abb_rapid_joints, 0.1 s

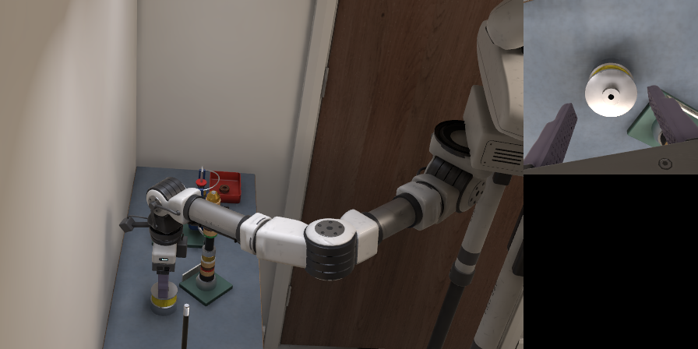R joints -54 89 98 83 90 82 141, 808 130 82, -1 0 -100, 17 -98 0, 73. Torso joints 652. Camera 544 1287 1189, 6 -82 -56, -98 -14 10
MoveAbsJ [-53.9,88.7,98.3,82.6,90.2,81.9,141.2], vmax, fine, tool0;
g_MoveTo 73.5;
Set_torso [651.8];

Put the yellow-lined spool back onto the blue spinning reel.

MoveAbsJ [-53.9,88.3,98.8,82.5,90.7,81.4,141.1], vmax, fine, tool0;
